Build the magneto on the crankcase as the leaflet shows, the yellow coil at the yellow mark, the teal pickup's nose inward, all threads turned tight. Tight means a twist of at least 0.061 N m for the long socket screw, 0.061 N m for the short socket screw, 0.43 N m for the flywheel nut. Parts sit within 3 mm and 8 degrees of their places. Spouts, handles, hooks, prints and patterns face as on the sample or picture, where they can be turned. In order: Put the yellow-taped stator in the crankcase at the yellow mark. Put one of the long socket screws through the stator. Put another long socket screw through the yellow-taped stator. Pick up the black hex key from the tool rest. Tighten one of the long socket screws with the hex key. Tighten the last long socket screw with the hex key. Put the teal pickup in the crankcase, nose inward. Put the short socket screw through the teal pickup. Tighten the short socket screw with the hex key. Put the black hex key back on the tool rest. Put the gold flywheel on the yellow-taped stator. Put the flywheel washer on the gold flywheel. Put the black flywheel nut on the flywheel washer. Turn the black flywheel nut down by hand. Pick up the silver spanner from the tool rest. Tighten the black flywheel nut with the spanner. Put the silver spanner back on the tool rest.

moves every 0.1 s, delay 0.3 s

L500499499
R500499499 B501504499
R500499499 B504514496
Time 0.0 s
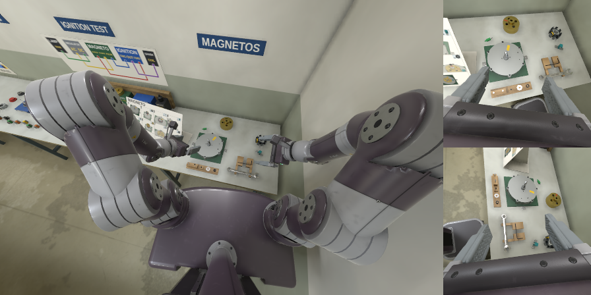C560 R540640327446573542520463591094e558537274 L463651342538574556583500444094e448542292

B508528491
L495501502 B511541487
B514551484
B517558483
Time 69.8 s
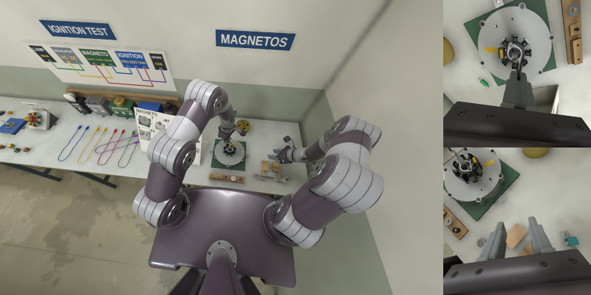C560 R572691349458579545573500569041e584581304 L506685366500600501431500428003e488572329

L500500498500560500500
L500500498500561500500
L499500498500560500500
L499500498500560500500
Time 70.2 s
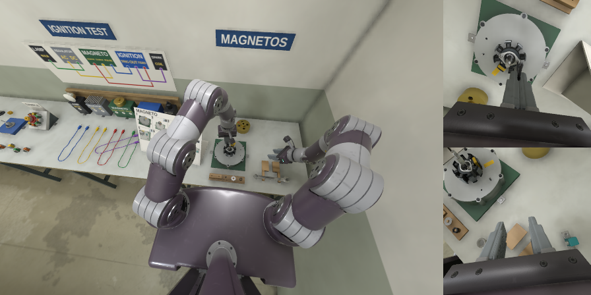C560 R573691349458579545573500569041e584581304 L506685366500600500402500517003e488572328

L499500498500560500500
L499500498500561500500
L498500498500561500500
L498500498500561500500
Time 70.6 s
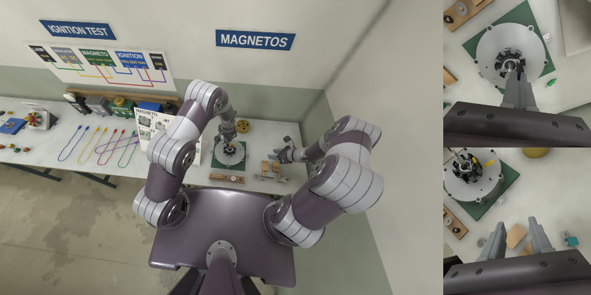C560 R573691349458579545573500569041e584581304 L506685366500600500450500586003e488572328

L498500498500560500500
L498500498500560500500
L498500499500560500500
L498500499500560499500
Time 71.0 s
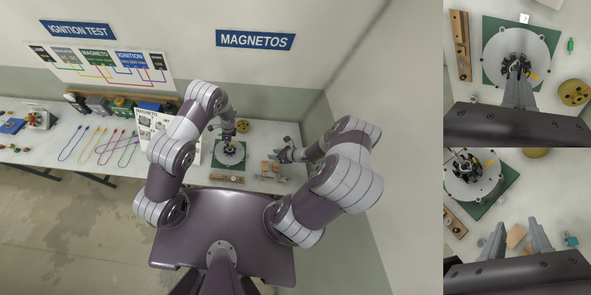C560 R573691349458579545573500569041e584581304 L506685365500600500534500594003e488572328

L498500499500560499500
L498500499501558500500
L498500499501545500500
L498499499500529500500
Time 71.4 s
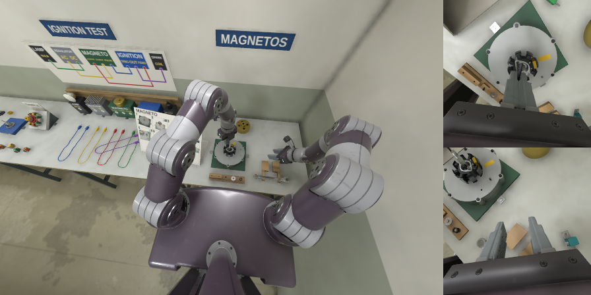C560 R573691349458579545573500569041e584581304 L506685365500600499594500535003e487572328

L498496499500514500500
L498494499500502500500
R499498499 L499494499500484500500
L500496499500466500500
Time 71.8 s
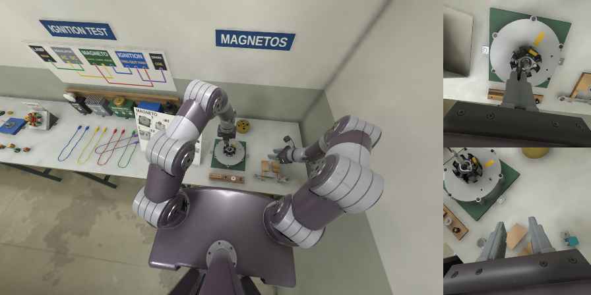C560 R572691349458579545573500569041e584581304 L505685365500600500598500479003e487572328

L500498499500451500500
L500500499500443500500
L500500499500440500500
L500499499499439500500
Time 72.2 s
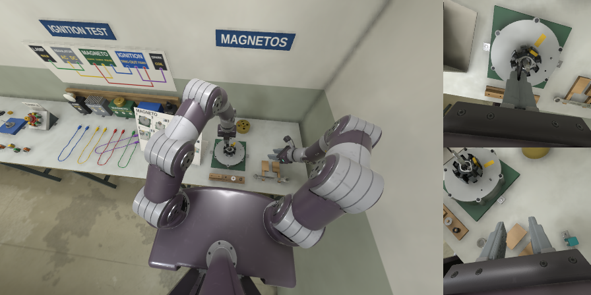C560 R573691349458579545573500569041e584580304 L506684365500600500600500501003e487571327

L500499500499438500500
L500499500500438500500
L500499500500438501500
L499499500500439501500
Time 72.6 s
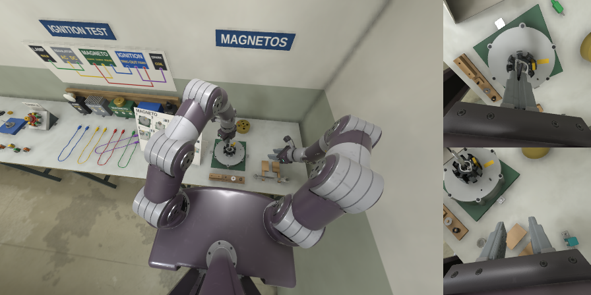C560 R573691349458579545573500569041e584580304 L506684365500600500566500576003e487571327

L499499500499439500500
L499499500500438500500
L499499500500438500500
L499499500500439500500
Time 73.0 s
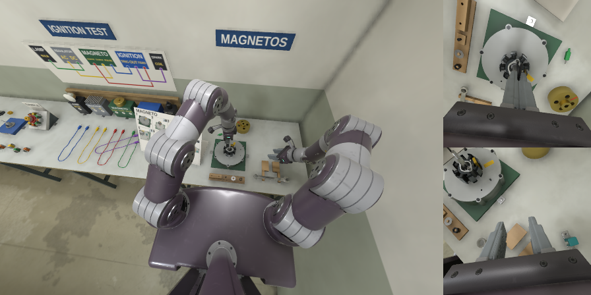C560 R573691349458579545573500569041e584580304 L506684365499600500472500596003e487571327

L499499500500438500500
L498499500500438500500
L498499500500438500500
L498499500500439500500
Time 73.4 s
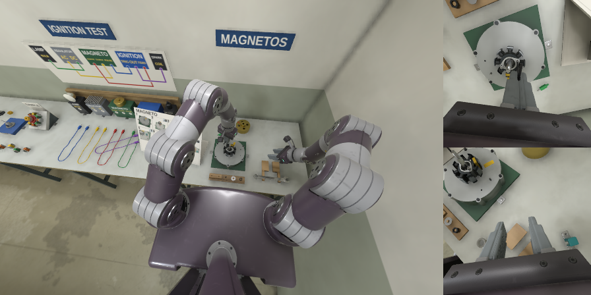C560 R573691349458579545573500569041e584580304 L506684366500600500408500539003e487571327

L498499499500439500500
L498499499500438500500
L498499499500438500500
L498499499500438500500
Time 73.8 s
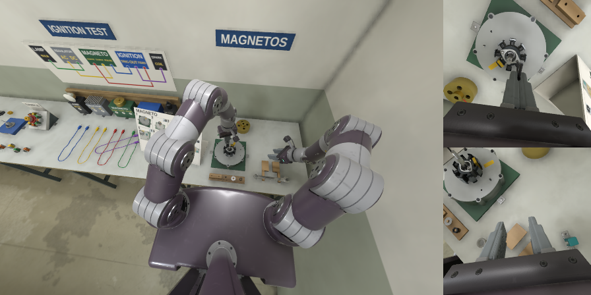C560 R573691349458579545573500569041e584580304 L506684366500600500407500463003e487572327

L498499498500438500500
L499500498500442500500
L499500498500457500500
L499501499500475500500
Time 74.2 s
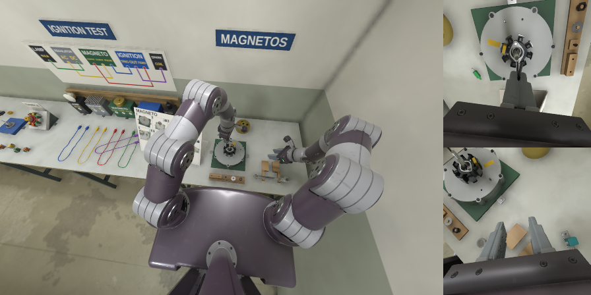C560 R573691349458579545573500569041e584580304 L505684366500600500471500404003e487571327

L499501499500489500500
L499502499
L499502499
L499502499500500500500
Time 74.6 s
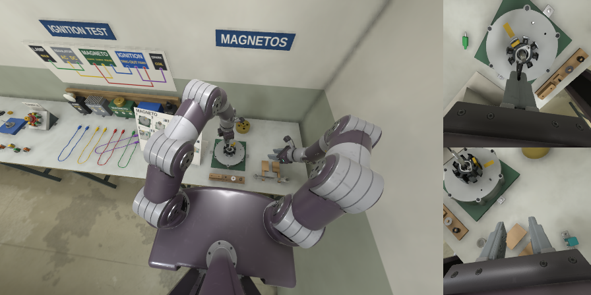C560 R573691349458579545573500569041e584580304 L505684366500600500533500406003e487571327

L499502499
hold
hold
L499500499500515500500
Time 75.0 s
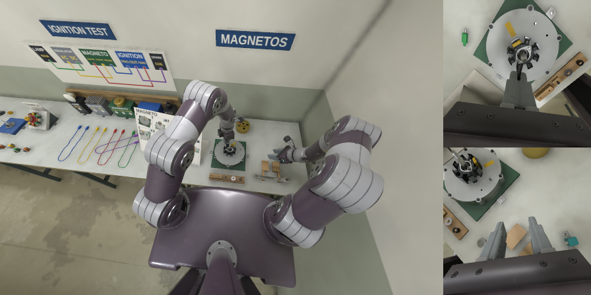C560 R573691349458579545573500569041e584580304 L505685366500600500536500407003e487572328

L499500499500531500500
L499500500501546500500
L499500500501556499500
L500500500500561499500
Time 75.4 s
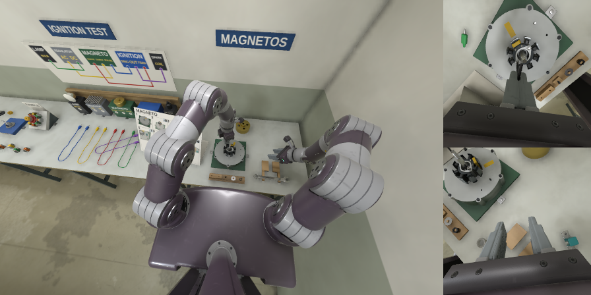C560 R573691349458579545573500569041e584580304 L505685366500600500523500403003e487573328

L500500500500561500500
L500500499500561500500
L500500499501562500500
L500500499500562500500
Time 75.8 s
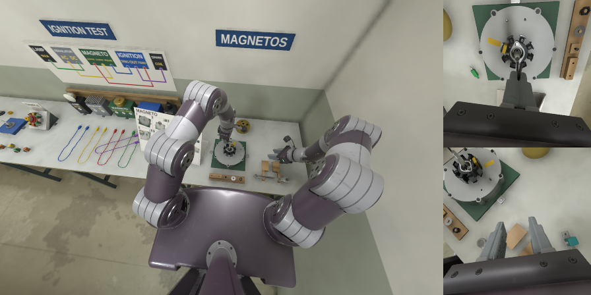C560 R573691349458579545573500569041e584580304 L506685366500600500446500416003e487573328

L500500499500562500500
L500500499500561499500
L500500498500561499500
L500500498500562500500
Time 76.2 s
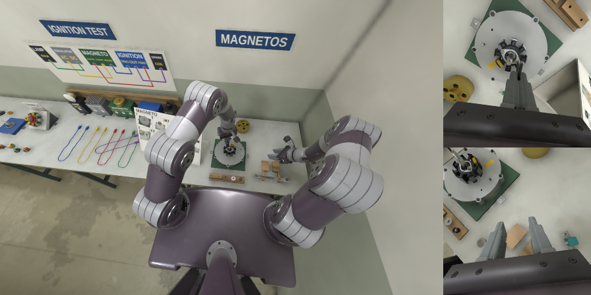C560 R573691349458579545573500569041e584580304 L506685366500600500402500478003e487573328

L499500498500562500500
L499500498500562500500
L499500498500562499500
L499500498501562500500
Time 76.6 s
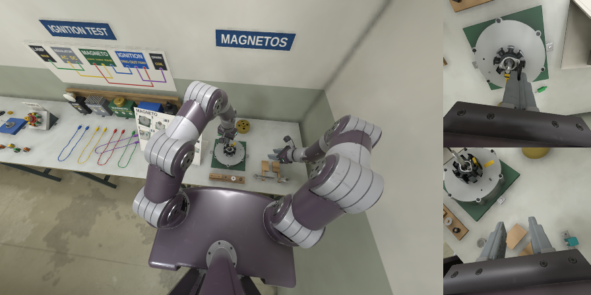C560 R573691349458579545573500569041e584580304 L506685366500600500429500570003e487573328

L498500498501561500500
L498500498500561500500
L498500498500562500500
L498500499500562500500
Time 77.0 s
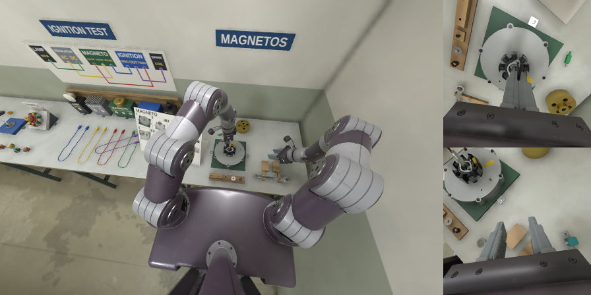C560 R573691349458579545573500569041e584580304 L506685365500600500510500600003e487573327

L498500499500562499500
L498500499500561499500
L498500499501559500500
L498500499501546500500
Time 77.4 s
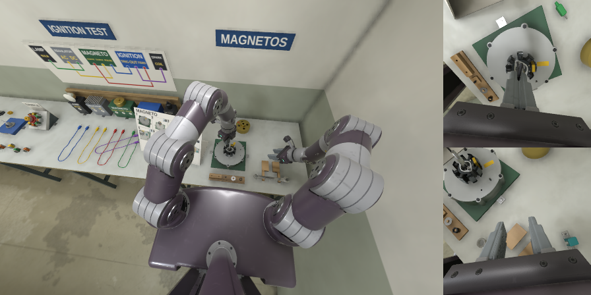C560 R573691349458579545573500569041e584580304 L506685365500600500583500555003e487573327

L498500499500530500500
L498497500500514500500
L499494499500502500500
L499494499500483500500
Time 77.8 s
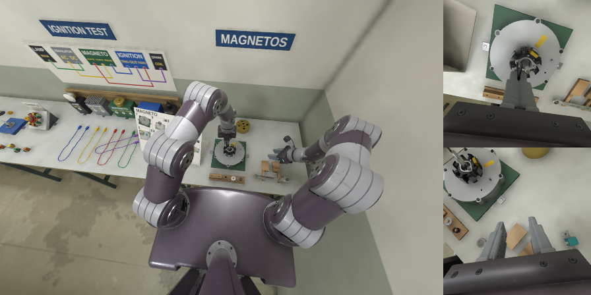C560 R573691349458579545573500569041e584580304 L505686365500600500599500485003e487573327

L500496499500466500500
L500498499500451500500
L500499500500443500500
L500500499500440500500
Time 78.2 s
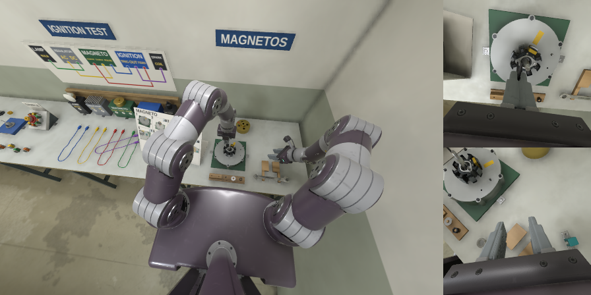C560 R573691349458579545573500569041e584580304 L505684365500600500600500493003e487572327

L500499499500439500500
L500499499500438500500
L500499500499438500500
L500499500499439500500
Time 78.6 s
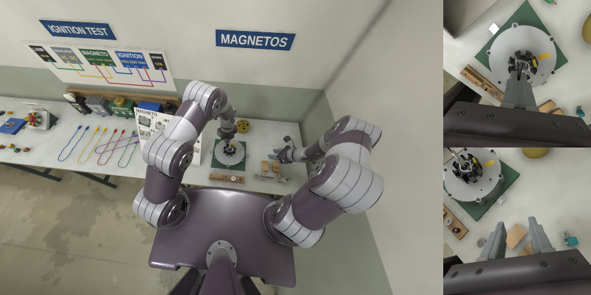C560 R573691349458579545573500569041e584580304 L506684365500600500573500568003e487572326

L499499500499439500500
L499499500500438500500
L499499500500438501500
L499499500500439501500
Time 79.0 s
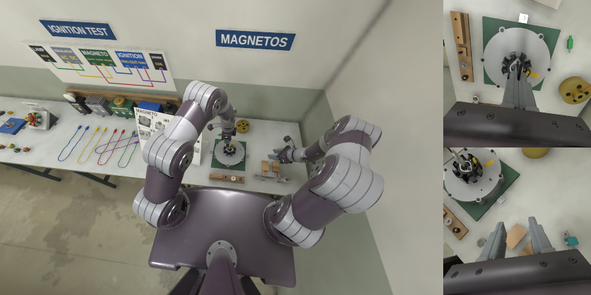C560 R573691349458579545573500569041e584580304 L506684365500600500494500600003e487572327

L499499500500438500500
L498500500500438499500
L498499500500438500500
L498499500499438500500
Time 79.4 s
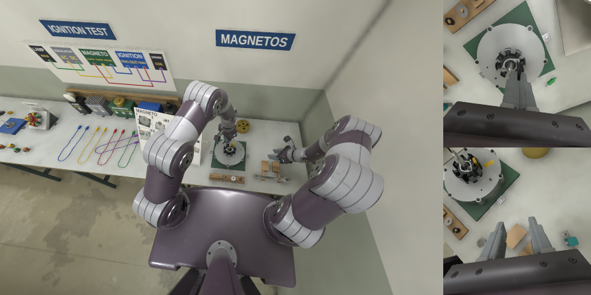C560 R573691349458579545573500569041e584580304 L506684366499600500426499567003e487572327

L499499499500438500500
L498499499500439500500
L498499499500439500500
L498499499500438500500
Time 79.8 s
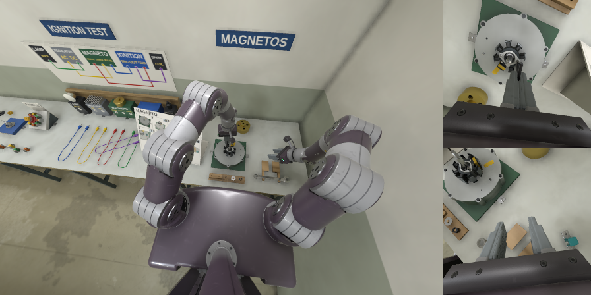C560 R573691349458579545573500569041e584580304 L506684366500600500404500473003e487572327

L498499498500438500500
L498499498500439500500
L498499498500442500500
L499500499500457500500
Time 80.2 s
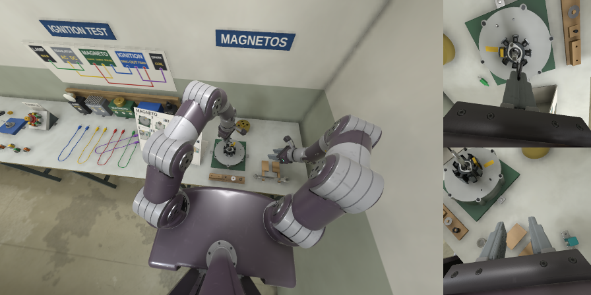C560 R573691349458579545573500569041e584580304 L506684366500600500450500413003e487572327

L499501499500474500500
L499502499500488500500
L499502499
L499502499
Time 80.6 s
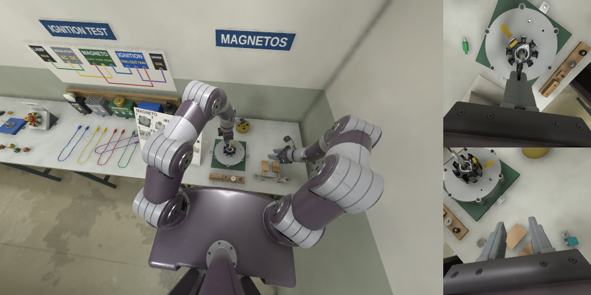C560 R573691349458579545573500569041e584580304 L505684366500600500530500405003e487572327

L499502499
L499502499
hold
hold
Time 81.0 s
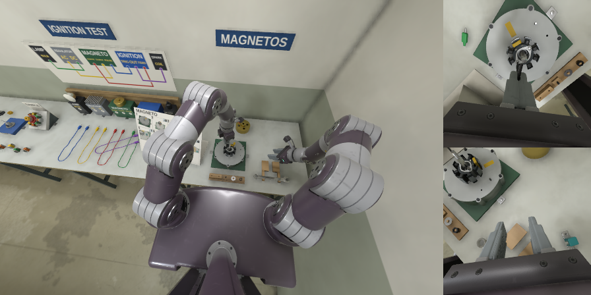C560 R573691349458579545573500569041e584580304 L505685366500600500536500407003e487573327

L499500499500515500500
L499500499500531500500
L499500500500546500500
L500500500500556500500
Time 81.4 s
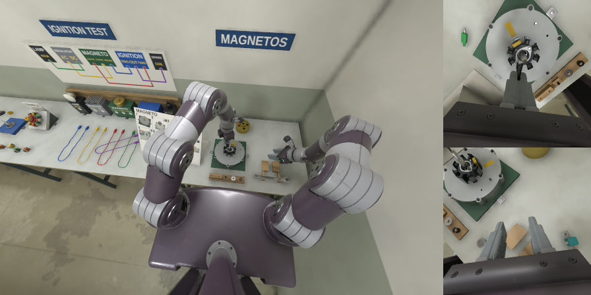C560 R573691349458579545573500569041e584580304 L505686366500600500534500406003e487573327

L500500500500561499500
L500500499500562499500
L500500499500561499500
L500500499500561500500
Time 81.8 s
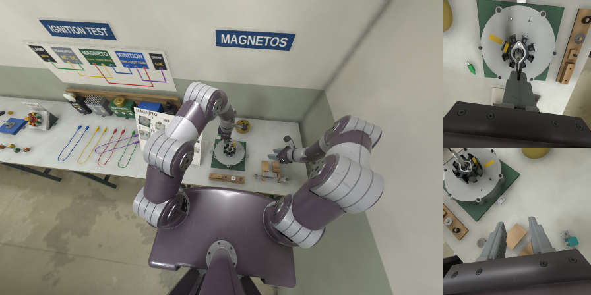C560 R573691349458579545573500569041e584580304 L506686366499600500456500410003e487573327

L500500499500562500500
L500500498500562499500
L500500498500562499500
L500500498500561500500
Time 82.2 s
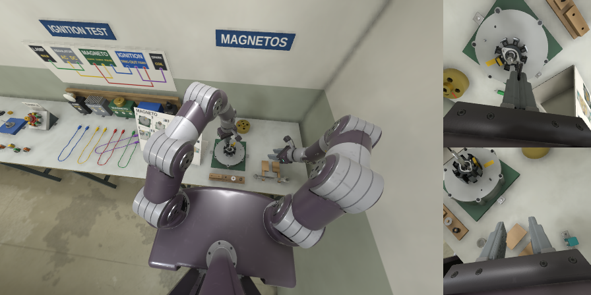C560 R573691349458579545573500569041e584580304 L506686366500600500403500478003e487573327

L500500498500561500500
L499501498500562500500
L499501498500562499500
L499501498500562499500
